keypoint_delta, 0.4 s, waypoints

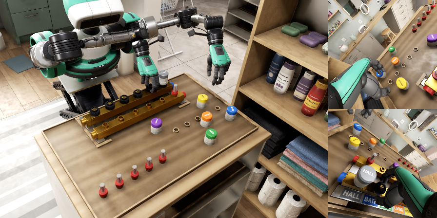R -10 763 1019, 0 100 0, 47 0 -88, 47, tips 15 16 124, 24 78 125, 6 78 125, -10 40 65, -21 39 59. L 246 684 990, -1 100 -1, -30 0 95, 47, tips 15 -16 124, 24 -78 125, 6 -78 125, -10 -40 66, -21 -39 59. Base. Camera 1707, 4 66 75, 100 -6 0

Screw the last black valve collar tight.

R497500500477501459527500539t500506500i500494500m500494500r500500500l500500501 L500500500499501504501501495t500500500i500500500m500499500r500500500l500500500 B500500500
